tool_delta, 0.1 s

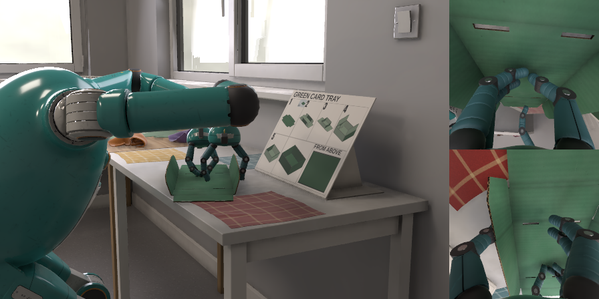R -3 321 1446, -1 100 0, -100 -1 -5, 80, tips 0 -49 145, 12 48 146, -12 48 146. L -73 344 1592, 3 89 -46, 100 0 7, 5, tips 0 15 145, 12 -1 142, -12 -14 147. Base. Camera 365, 0 17 99, 100 1 0

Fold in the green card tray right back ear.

R513501498500500500500t500500500i500500500m500500500 L507500509500500500504t500500500i500491505m500500500
